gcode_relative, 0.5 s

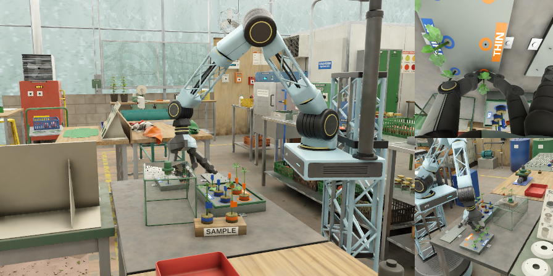R 629 65 48, -5 19 -98, -96 -29 0, 0, tips 0 -13 176, 30 125 157, 0 11 179, -30 124 157. Base. Camera 549 1517 451, -1 -99 -16, -100 1 -1

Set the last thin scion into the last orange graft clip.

G91 G1 X-6.3 Y3.3 Z34.9 A-0.1 B0.2 C0.0 S0.0
M100 (thumb) 0.0 2.9 -0.6
M100 (index) 0.0 -13.0 10.0
M100 (middle) 0.0 -4.1 -1.3
M100 (ring) 0.0 -13.0 10.2
